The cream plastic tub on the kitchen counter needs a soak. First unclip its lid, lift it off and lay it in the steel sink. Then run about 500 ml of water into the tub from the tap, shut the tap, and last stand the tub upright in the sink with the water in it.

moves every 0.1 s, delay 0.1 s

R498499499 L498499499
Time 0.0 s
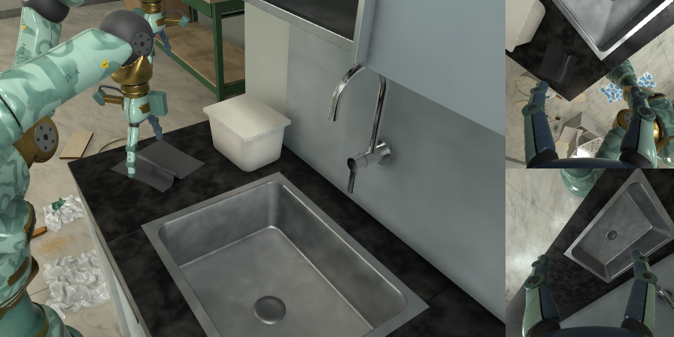C536 R461590383500600500522500597083t500451596i500549597e417563340 L455584452500600500478500403083t500550596i500451597e398561471

R498502499e509511497 L499502499e504505502
R499510499e520530492 L499509499e507516506
R500518499e525544492 L500517499e509526508
R500523498e524549494 L500523499e508530508
R499524498e520546497 L498524499e507530508
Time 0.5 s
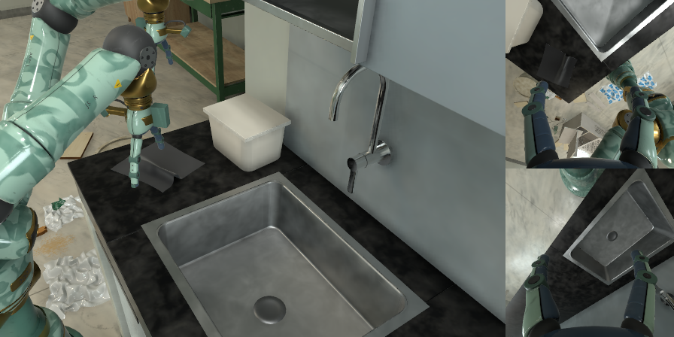C536 R462598383500600500522500597083t500450596i500549597e426580337 L456592452500600500478500402083t500550596i500451597e401571474

R497521499e512535499 L497521499e506527505
R497519499e506525500 L497519499e506525503
R498518499e503521500 L497518499e506524503
R498514499e502518502 L498514499e506522501
R497507499e500511503 L498507499e505515499
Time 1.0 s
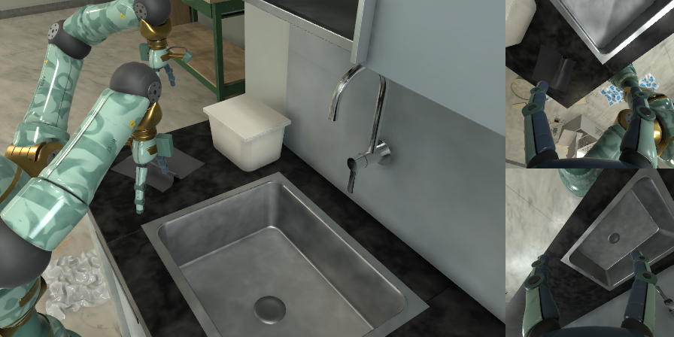C536 R462609383500600500522500597083t500450596i500549597e430594336 L455603452500600500478500403083t500550596i500451597e403585477

hold
hold
L498499500
hold
Lt500498500i500504500
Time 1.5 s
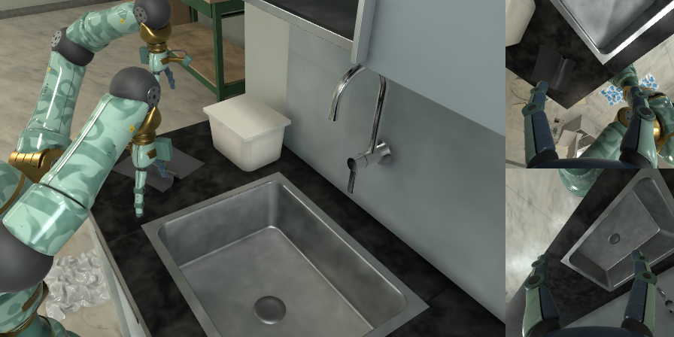C536 R461609383500600500522500597083t500450596i500549597e430595336 L455603452500600500478500402083t500550596i500451597e403587477

L499500499t500488500i500512500
L499501500t500488500i500512500
Lt500489500i500511500e499498499
L498500500t500493500i500511500
Lt500494500i500511500
Lt500495500i500511500
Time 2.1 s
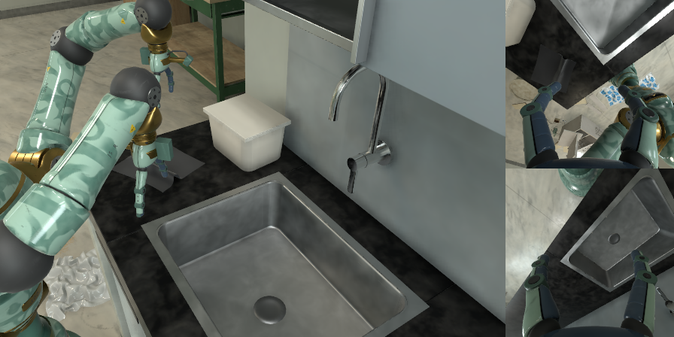C536 R461609383500600500522500597083t500450596i500549597e430595336 L455603453500600500478500403056t500534597i500468597e403587477

Lt500495500i500511500
Lt500494500i500510500
Lt500493500i500505500
L497499498t500492500i500504500
Li500504499
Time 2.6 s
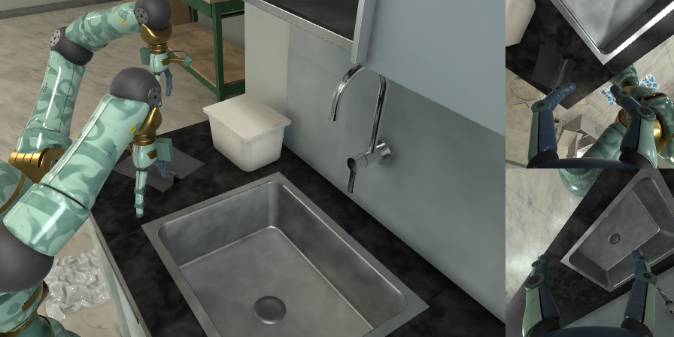C536 R461609383500600500522500597083t500450596i500549597e430595336 L455603453500600500478500402034t500525597i500481597e402587477

Lt500491497i500517494
Lt500497499i500504499
Lt500498500i500497501
Lt500500501
L500500499499500499500
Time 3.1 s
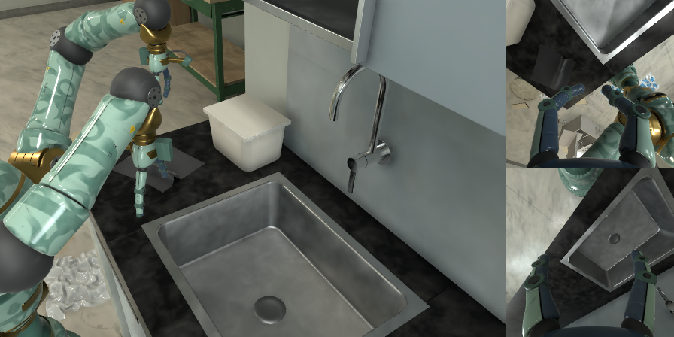C536 R461609383500600500522500597083t500450596i500549597e430595336 L455603453500600500478500402021t500518596i500486596e402587477

L503503498498501498500e500500500
L506507498496502496500e498500500
L509510497493503494500e497502502
L512512497491503492500e497504503
L516515498490503490500e496504504
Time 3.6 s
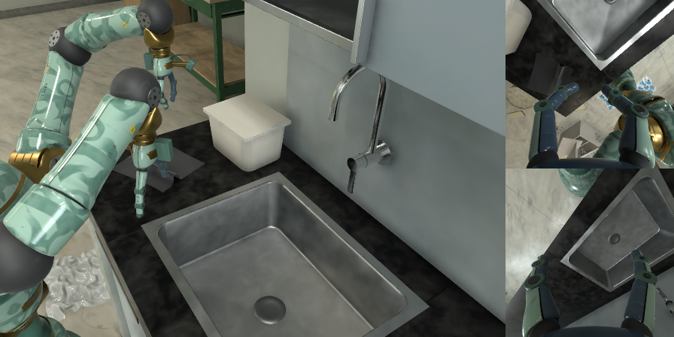C536 R461609383500600500522500597083t500450596i500549597e430595336 L459607452507599491474493404024t500518596i500483597e401588478

L518517498488503487500e495505505
L520518498487503485500e494506506
L522518500487502483500e494507506
L523518502487500481500e493508507
L523518505487498479500e493509508
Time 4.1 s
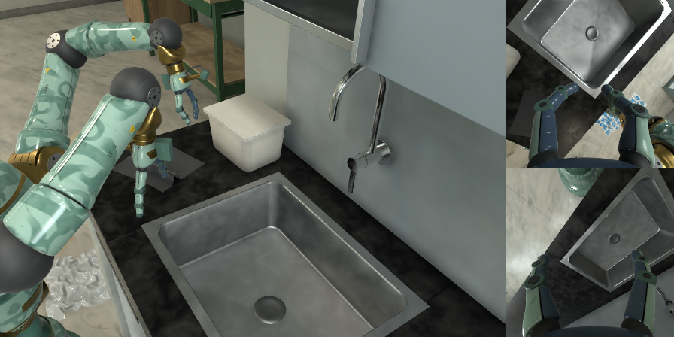C536 R461609383500600500522500597083t500450596i500549597e430595336 L471617451532589468466479408024t500518596i500483597e397591481

L523518508488497478500e492510508
L522518512489494476500e492511507
L520517517490491475500e491512508
L517516522492488475500e492513508
L513517527495484477500e492513508
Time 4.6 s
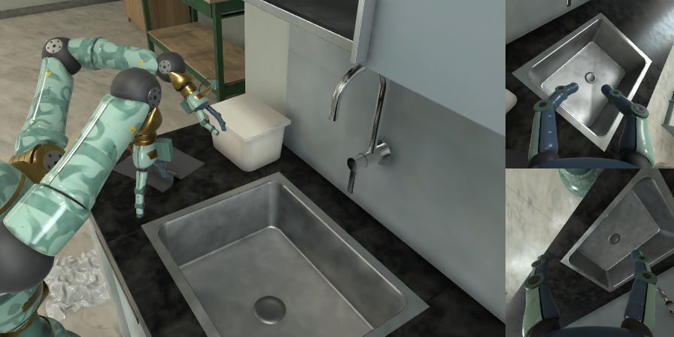C536 R461609383500600500522500597083t500450596i500549597e430595336 L485627458570558458466475409024t500518596i500483597e391597486

L508518530498481478500e493514507
L502519533500480480500
L496521535501478483500e493513506
L491522535503476486500e494513506
L486523534505476489500e496512505
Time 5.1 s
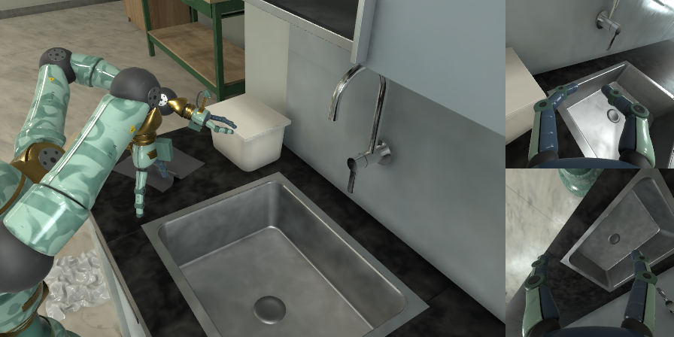C536 R461609383500600500522500597083t500450596i500549597e430595336 L487638477596526489494482402024t500518596i500483597e386605489

L482523532506476493500e497511504
L478522529506477495500e496512504
L477521525506479497500e496512504
L477518521506481499500e498510503
L478516517506483501500e498508503
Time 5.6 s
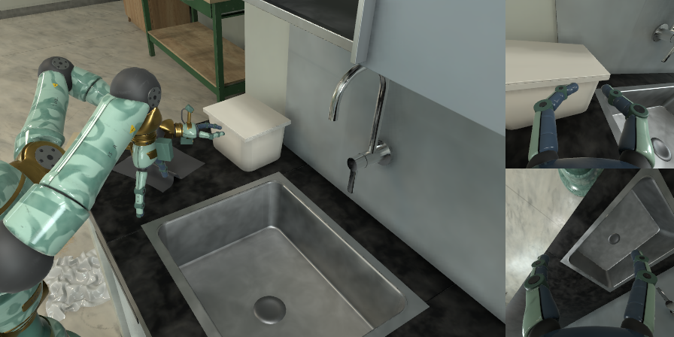C536 R461609383500600500522500597083t500450596i500549597e430595336 L477650494593515532534492406024t500518596i500483597e383611491

L480513512505487502500e499507502
L484510508504490502500e499506502
L488506505503493501500
L492503503502496500500
L496501501501498500500
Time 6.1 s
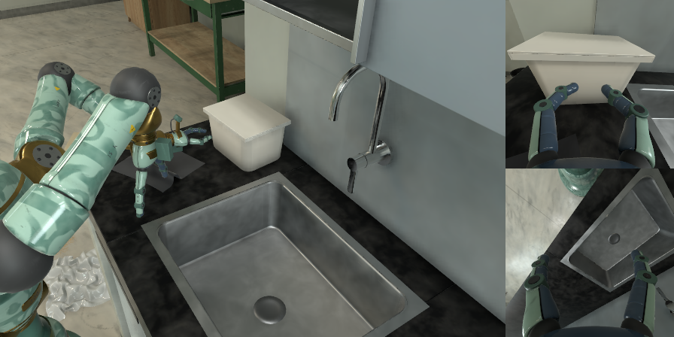C536 R461609383500600500522500597083t500450596i500549597e430595336 L468657500585514552552500415024t500518596i500483597e383613492

hold
hold
hold
hold
L502498502
L507498505
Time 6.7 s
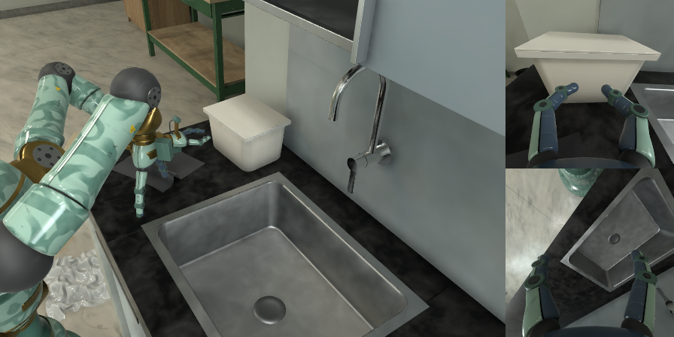C536 R461609383500600500522500597083t500450596i500549597e430595336 L469657501584514553553500415024t500518596i500483597e383613492

L513498508499500500500
L517498511
L519498512
L519498512
L518498512
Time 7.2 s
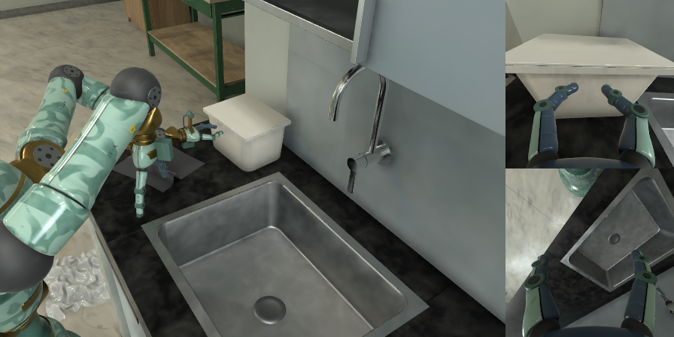C536 R461609383500600500522500597083t500450596i500549597e430595336 L478656507584514552553499415024t500518596i500483597e389616493

L516499511
L514499508
L511499506
L508499505
L506499504
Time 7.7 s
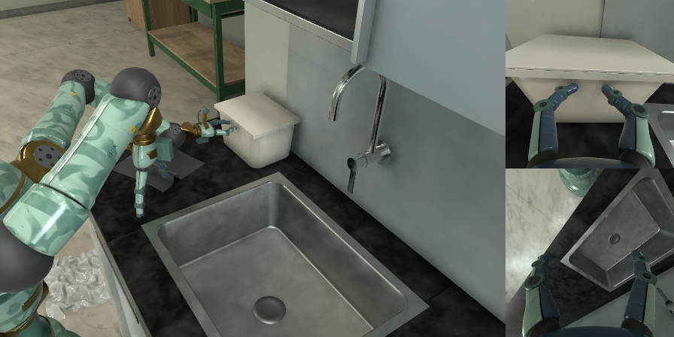C536 R461609383500600500522500597083t500450596i500549597e430595336 L486657512584514552553500415024t500518596i500483597e394619494

L504499503
L502498501
R499499500
L501499501
Lt500501501
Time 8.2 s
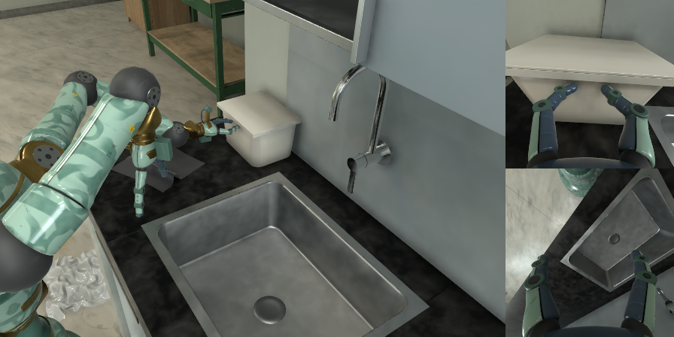C536 R461609383500600500522500597083t500450596i500549597e430595337 L487657513584514552553500415024t500517596i500482597e395620494

hold
L501498500500501500500
L502498502500506500500
L503498503500511499500t500502501i500502500
L503498502497509497500
R500500499 L503498501494505496500t500499500i500501501e497507501
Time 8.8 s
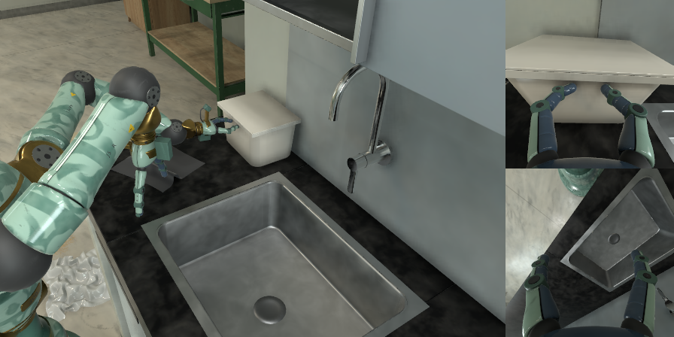C536 R461609383500600500522500597083t500450596i500549597e430595337 L487656513589514544545498410026t500518597i500481595e393620494

L504497500492502495500t500494498i500507500
L504497500491501494500t500489496i500512498
L503497500490501494500i500512498
L502497500490501494500t500505501i500495504
L500496500490501493500t500512504i500489506
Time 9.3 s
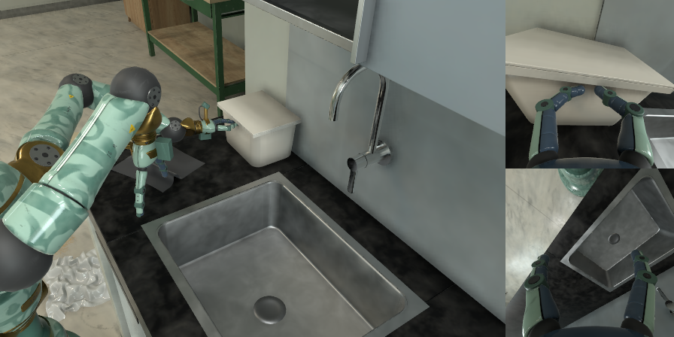C536 R462609383500600500522500597083t500450596i500549597e430595337 L488656513591512539541479411003t500507592i500493592e392622494

L499496501489501493500t500515505i500485506
L500496501488501493500t500514504i500484506
L501496501488501493500t500513503i500483505
L502497501489500493500t500512502i500481505
L502497501490500493500t500512502i500479505
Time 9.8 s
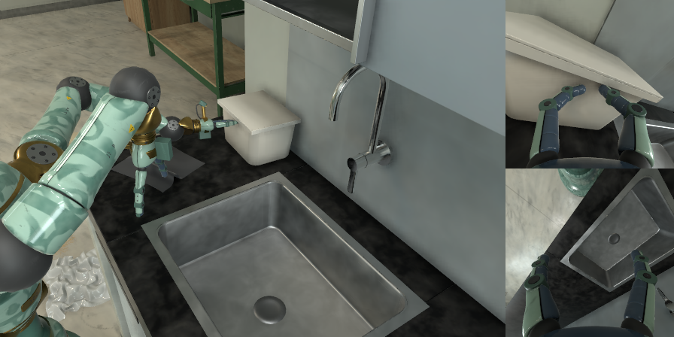C536 R461609383500600500522500597083t500450596i500549597e430595337 L487655513593509536536456418014t500516596i500491594e390625495

L502497501490500494500i500478505
L502497503492500495500i500478504
L502498503496500497500t500501500i500477504
Lt500498500i500476504
Lt500497499i500475503
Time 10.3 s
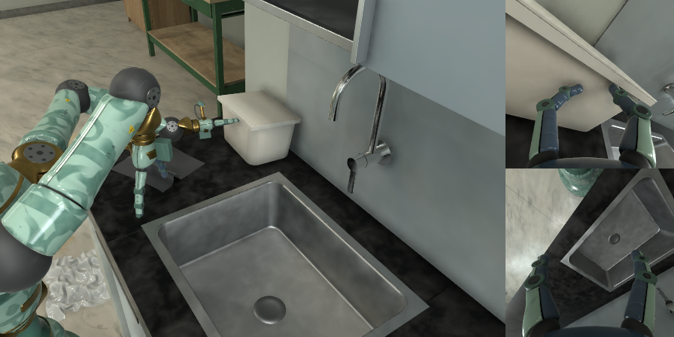C536 R461609383500600500522500597083t500450596i500549597e430595337 L487654513593506535532443424027t500525598i500487595e389626495

Lt500496499i500475503
Lt500495499i500474503
L501498502505500501500t500496499
L499499501511500504500t500496499
L499500500514499506500i500480502
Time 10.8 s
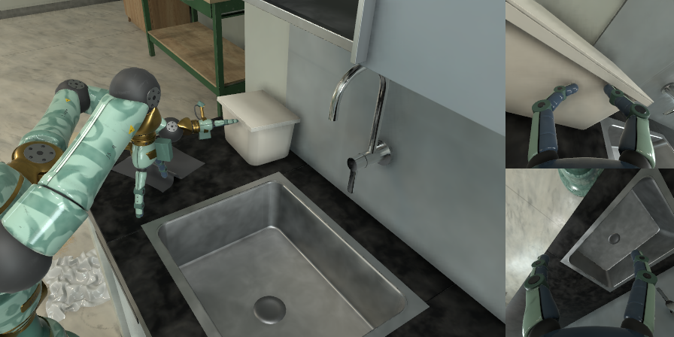C536 R461609383500600500522500597083t500450596i500549597e430595337 L486654512593507535533448422028t500519596i500479597e389625494

L499500499515499508500t500499500i500485501
L498500499515500509500i500489500
L496500498514500508500i500495500
L492499494i500502500e494499500
L487498491500500500500t500501500i500510500e489500500
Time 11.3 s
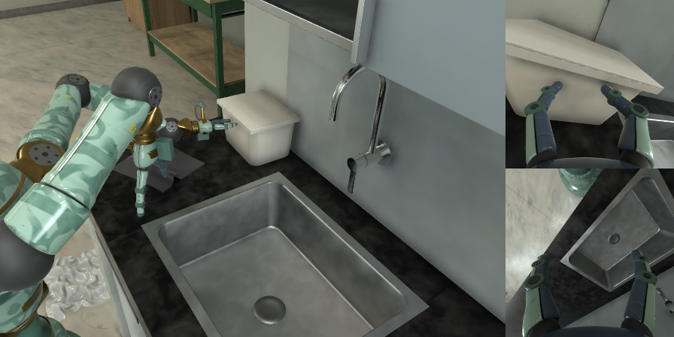C536 R462609384500600500522500597083t500450596i500549597e430595337 L485656512592511539540474412041t500517596i500465598e389622494

L486497491494499498500i500515499e491497499
L489497493490497497500i500514498
L495497497487495497500
L500497500485493497500
L501497500484493497500
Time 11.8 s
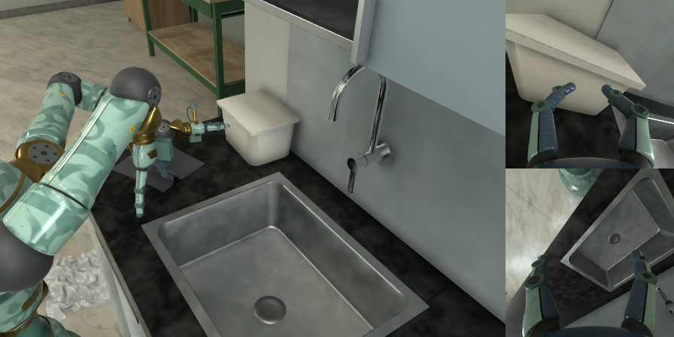C536 R461609383500600500522500597083t500450596i500549597e430595336 L481655509590514542544459420025t500518596i500481597e386620494

L501496500484493497500
L501496500484493497500
L501497500484493497500
L501497501484493496500
L501497501484493496500
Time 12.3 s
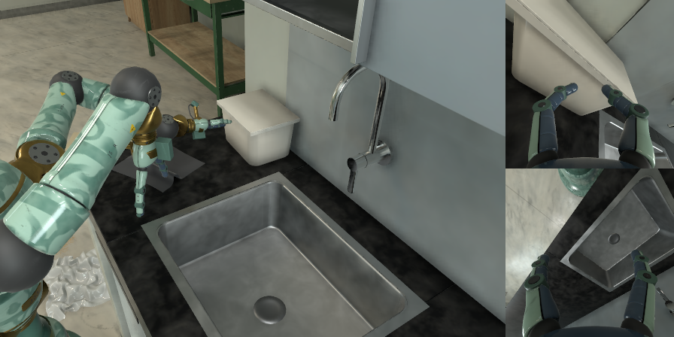C536 R461609383500600500522500597083t500450596i500549597e430595336 L482654510585523548550434444025t500518596i500482597e387620494

L501496501484493497500
L501496500484493497500
L501497500484493497500e502505501
L501497501484493497500
L501496501484493497500
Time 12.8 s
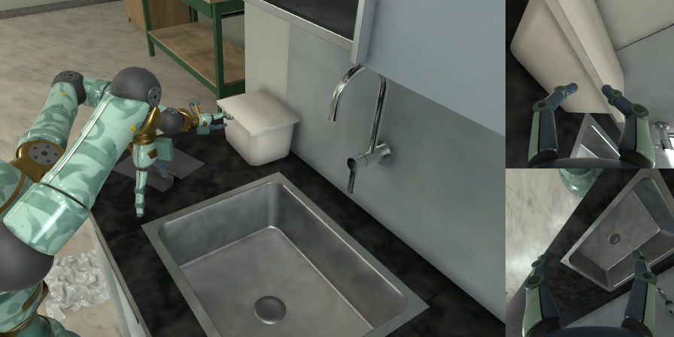C536 R461609383500600500522500597083t500450596i500549597e430595337 L483653511580533551551418474025t500518596i500482597e388621494

L501496501484493497500
L501496501484493496500
L501496501484493496500
L501497500484494497500
L501497500485494497500
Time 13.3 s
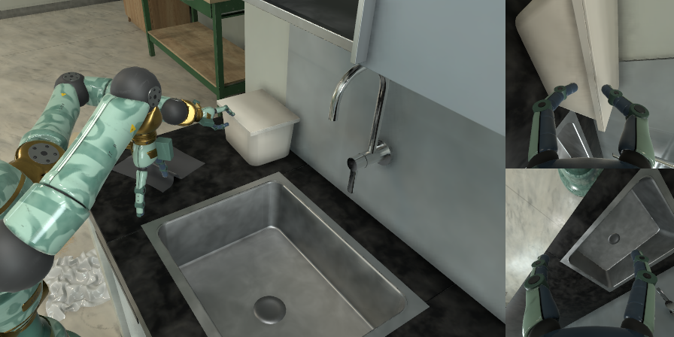C536 R461609383500600500522500597083t500450596i500549597e430595337 L485651511575544549547412507025t500518596i500482597e390621494

L501497501487494497500
L500497501490495498500
L499497500494498499500
L499498499
hold
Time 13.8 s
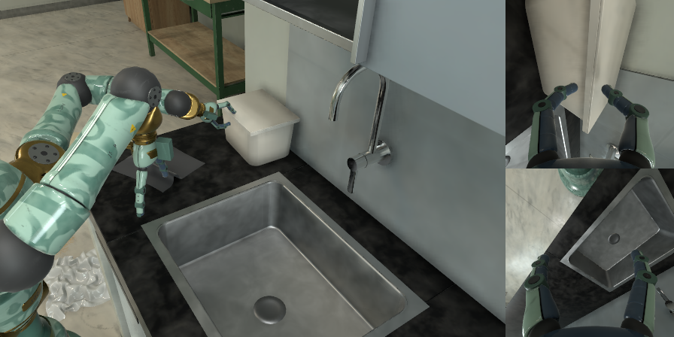C536 R461609383500600500522500597083t500450596i500549597e430595337 L485651512573550545543414527025t500518596i500482597e391621494

hold
L500500500t500505500i500495500
L502500501
L503499502501499500500i500496500
L503499502
L503499501
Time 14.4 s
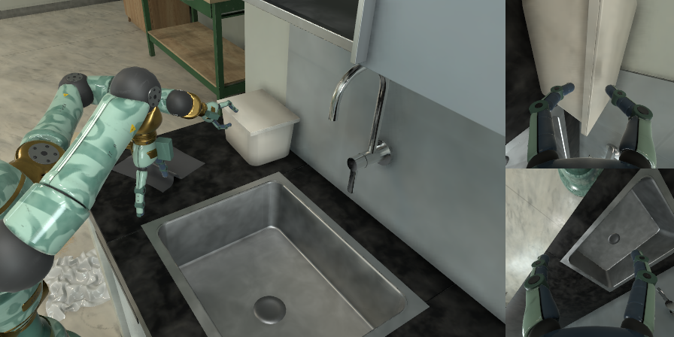C536 R461609383500600500522500597083t500450596i500549597e430595337 L487651513573550546542414527033t500523596i500478597e392621494

L502499501
L502499502
L503497502
L501494500
L499491499
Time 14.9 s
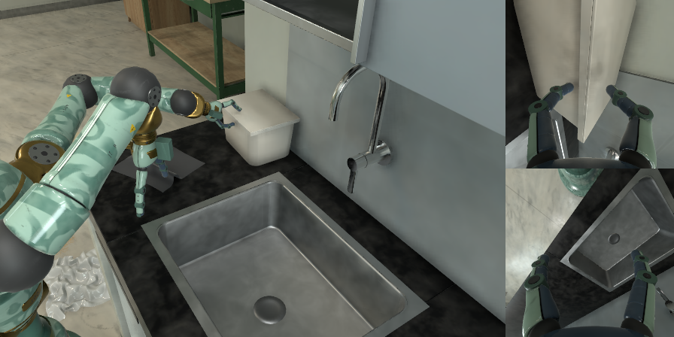C536 R461609383500600500522500597083t500450596i500549597e430595336 L489651514573550546542414527034t500523596i500478597e394622494

L498488499
L499488500
L500490500
L501492500
L501494501
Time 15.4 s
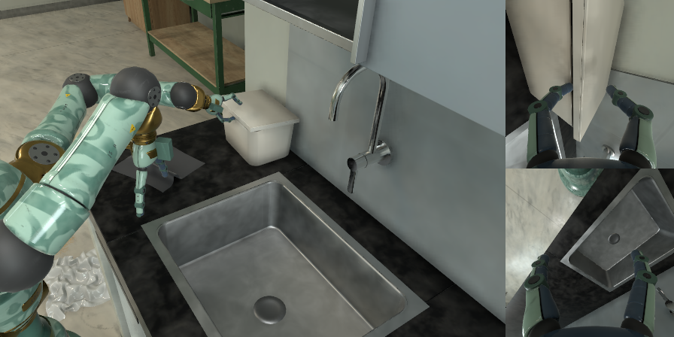C536 R461609383500600500522500597083t500450596i500549597e430595336 L489646514573550546542413527035t500523596i500477597e394621494

L502495502
L504495503
L506495503
L507496504
L507497505
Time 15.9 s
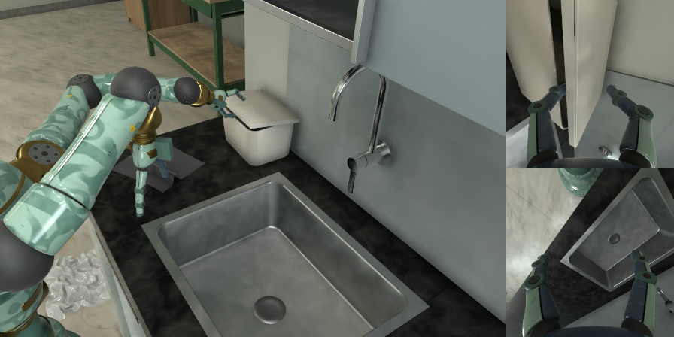C536 R461609383500600500522500597083t500450596i500549597e430595336 L492643516573550546542414527035t500523596i500477597e398623494

L504498502
hold
hold
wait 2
L499498500
hold
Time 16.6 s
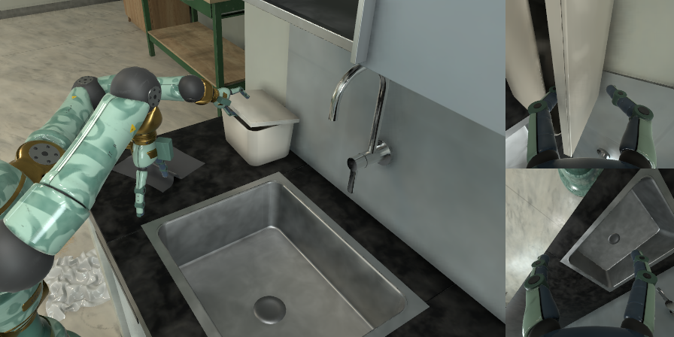C536 R461609383500600500522500597083t500450596i500549597e430595336 L494643517573550546542413527035t500523596i500477597e399623494

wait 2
Lt500496500i500505500
hold
Lt500495500i500505500
Lt500496500i500505500
Lt500496500i500505500
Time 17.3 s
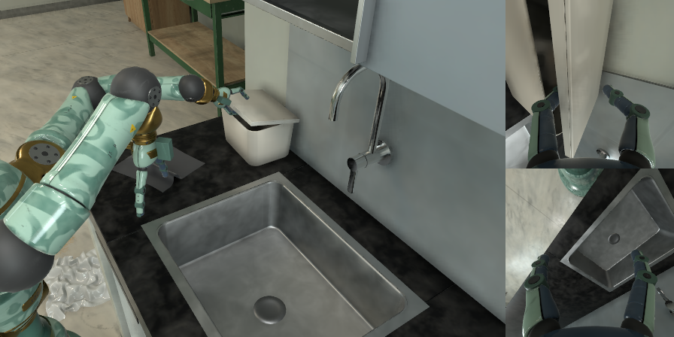C536 R461609383500600500522500597083t500450596i500549597e430595336 L494643518573550546542413527025t500518596i500482597e399623494

Lt500496500i500505500
Lt500496500i500505500
Lt500496500i500505500
Lt500496500i500505500
Lt500496500i500505500
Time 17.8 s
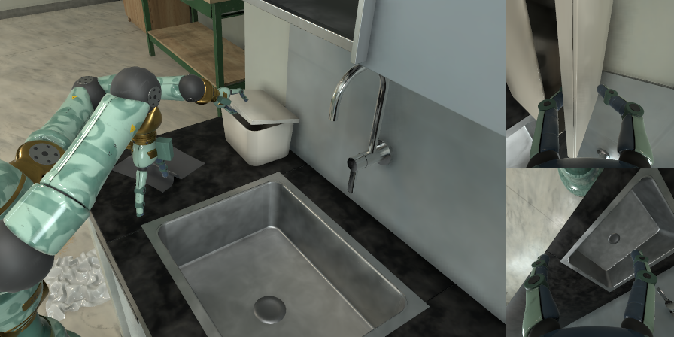C536 R461609383500600500522500597083t500450596i500549597e430595336 L494643518573550546542413527012t500512596i500489597e399623494

Lt500496500i500505500
Lt500496500i500505500
Lt500496500i500506500
Lt500496500i500506500
Lt500496500i500503499
